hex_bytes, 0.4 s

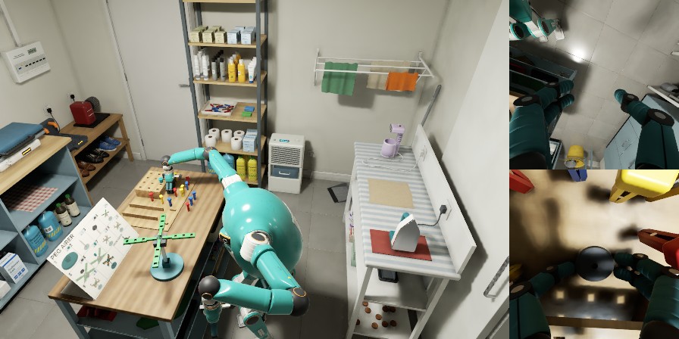R -575 1366 1693, 1 100 -1, -3 -1 -100, 53, tips 0 -35 135, 12 34 135, -12 34 135. L -164 1159 634, -1 100 -1, 13 -1 -99, 59, tips 0 39 145, 12 -37 146, -12 -37 146. Base. Camera 2201, -1 58 81, 100 2 0

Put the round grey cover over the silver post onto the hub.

7FB7FF80F80080080093880081B7E08007DE7E68007DE7E680080080080080080086C800800800800800800800800800800800800
